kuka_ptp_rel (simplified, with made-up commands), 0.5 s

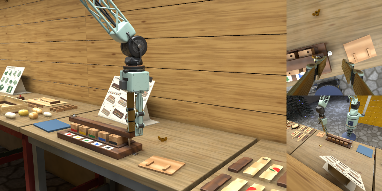R joints 19 42 95 0 42 1, 809 -272 969, 1 0 -100, -35 -94 0, 58. Torso joints 146. Base. Camera -4 -1063 1306, 73 66 -17, 67 -74 -1

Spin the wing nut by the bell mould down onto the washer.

PTP_REL {A1 -2.38, A2 -1.27, A3 3.05, A4 -0.11, A5 -1.81, A6 -7.33}
